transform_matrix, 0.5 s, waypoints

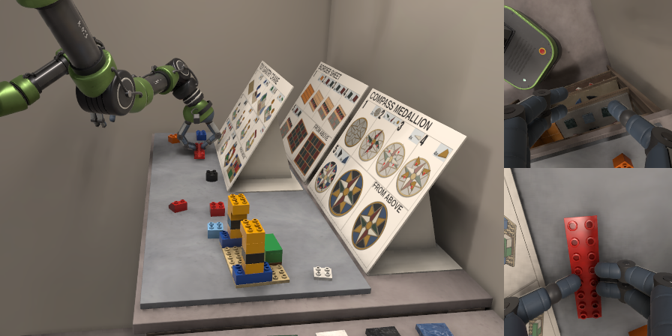R 610 59 25, -1 0 -100, -85 53 1, 15, tips 0 -16 129, 12 16 131, -12 15 130. L 429 300 90, 0 -1 -100, 84 55 -1, 47, tips 0 32 145, 12 -32 146, -12 -32 146. Base. Camera -182 -1148 495, 60 72 -34, 78 -63 3
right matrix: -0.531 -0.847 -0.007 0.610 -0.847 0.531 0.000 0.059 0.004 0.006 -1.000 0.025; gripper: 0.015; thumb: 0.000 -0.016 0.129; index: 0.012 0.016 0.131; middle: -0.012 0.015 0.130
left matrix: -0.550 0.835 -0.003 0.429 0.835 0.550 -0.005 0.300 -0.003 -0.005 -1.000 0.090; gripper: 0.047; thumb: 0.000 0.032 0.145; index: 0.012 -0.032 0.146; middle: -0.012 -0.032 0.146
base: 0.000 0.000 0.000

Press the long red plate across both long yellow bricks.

right matrix: -0.225 -0.974 -0.004 0.524 -0.974 0.225 0.002 -0.053 -0.001 0.004 -1.000 0.172; gripper: 0.000; thumb: 0.000 -0.010 0.126; index: 0.012 0.010 0.129; middle: -0.012 0.011 0.129
